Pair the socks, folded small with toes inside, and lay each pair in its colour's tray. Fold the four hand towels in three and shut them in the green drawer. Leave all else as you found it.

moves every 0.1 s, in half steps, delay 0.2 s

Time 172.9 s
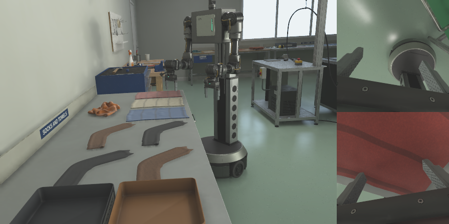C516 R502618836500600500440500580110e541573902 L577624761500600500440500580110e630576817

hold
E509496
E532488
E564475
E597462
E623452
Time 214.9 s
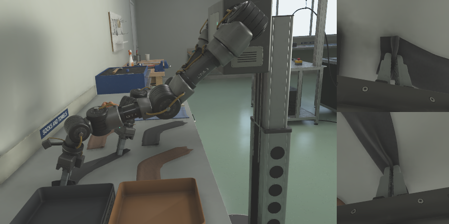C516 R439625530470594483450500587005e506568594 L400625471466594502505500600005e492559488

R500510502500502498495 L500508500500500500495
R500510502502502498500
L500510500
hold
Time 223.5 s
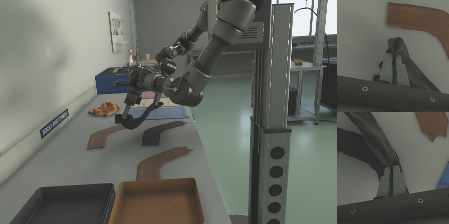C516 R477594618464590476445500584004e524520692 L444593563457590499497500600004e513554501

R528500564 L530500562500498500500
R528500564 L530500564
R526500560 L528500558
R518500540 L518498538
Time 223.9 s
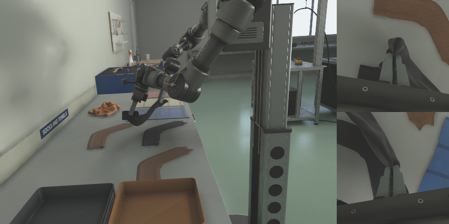C516 R483594631463590476444500583004e536512701 L450593576457590498496500600004e511552509

R508498516500498500500
hold
R498500498 L498500496502500500500
hold
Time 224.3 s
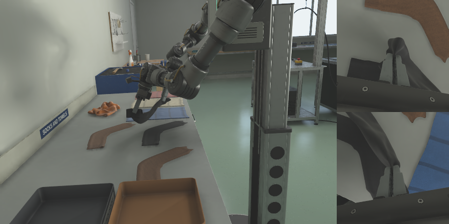C516 R487594638464590475444500583004e543506706 L453593583457590498496500600004e511550515

hold
L502500502
hold
L502498502
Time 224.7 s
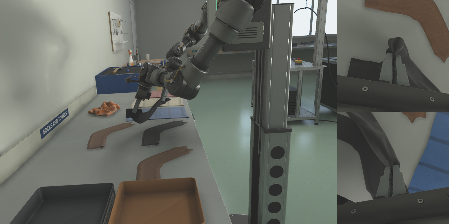C516 R486594638464590475444500583004e543506705 L452593583457590499496500600004e511550514

L502498500
hold
L502500500
hold
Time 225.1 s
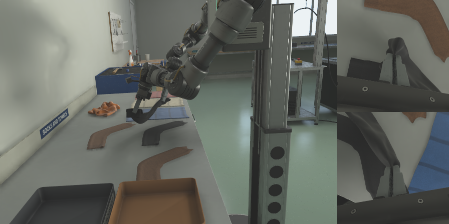C516 R486594638464590475444500583004e543506706 L453593583457590499496500600004e511550514

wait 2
R512512492502500498500 L510514492
R522526484 L520530484500500498500
R526532482504502496500 L526538480500500496500
R524530484504502496500e492520490 L524534482500500496500
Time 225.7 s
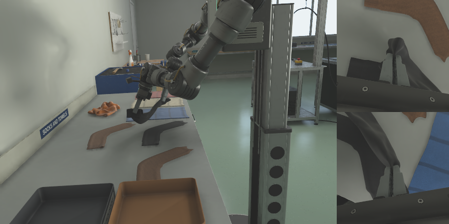C516 R487595638464590475444500583004e543507705 L454594583457590499496500600004e512550514

R522530486 L520532486500500496500
R518530488502500498500 L516532488500500496500
R516532490502500496500 L516532490500500496500
R514530490 L516530492500500496500
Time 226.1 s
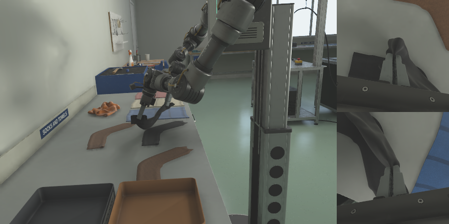C516 R492601634466591478444500583004e542511703 L458601579459591499497500600004e515553510

R514528490502500498500 L514528492
R516528490502500498500 L514528490500500496500e504506490
R516528490502500498500 L516528488
R516528490502500496500 L518528488500500496500
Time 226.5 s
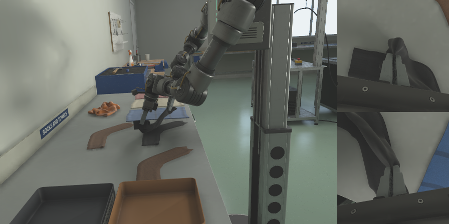C516 R495608632468592479445500583004e542516701 L461608578461592499497500600004e518555509

R518528488 L520528488
R520528488502500498500 L518528488500500496500
R520526488502500498500 L518526488
R520526490 L518526490500500496500
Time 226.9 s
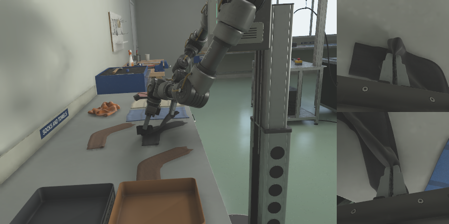C516 R498613630470593480445500583004e543520699 L465613575464593498497500600004e519557507

R516524490502498498500 L518526490
R516524490 L516524490
R514524490 L514524490
R514520492 L512522490
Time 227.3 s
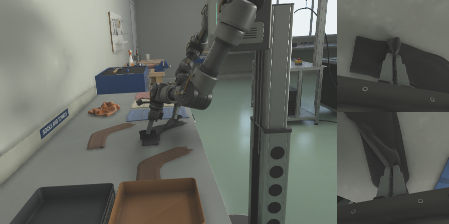C516 R502619628471594481444500583004e544524697 L468619573466594498497501600004e521558505

R508512494 L510514494
hold
hold
hold
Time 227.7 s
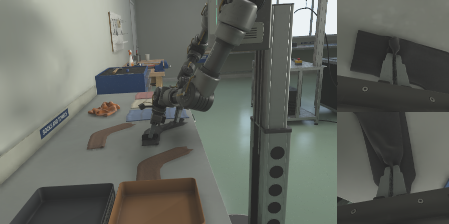C516 R505623627472594481444500583004e545527695 L471623571466594498497501600004e523559503

hold
hold
L498500498
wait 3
R502500500500500500510 L500500494502500500510
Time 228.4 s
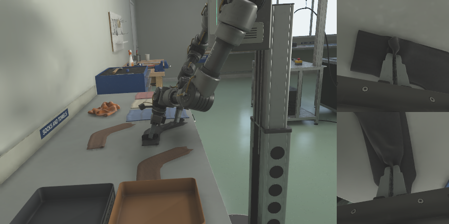C516 R505623627472594481444500583004e545527695 L471623571466594498497501600004e523559503

R502500500500500500520 L502500488502500500520
L502500484
R500502498500500500521 L502500486500500500527
R500502500 L502500486
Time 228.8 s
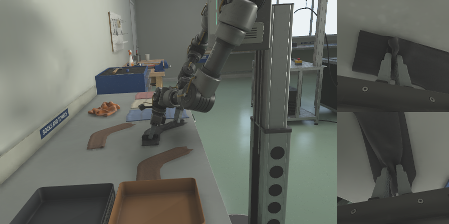C516 R505623627472594481444500583022e545527695 L471623570466594499497500600015e523560501

R502502500498500500512 L502502486500500500512
L502502486
R502500500500500500511 L502502486500500500512
R500500500 L502500486
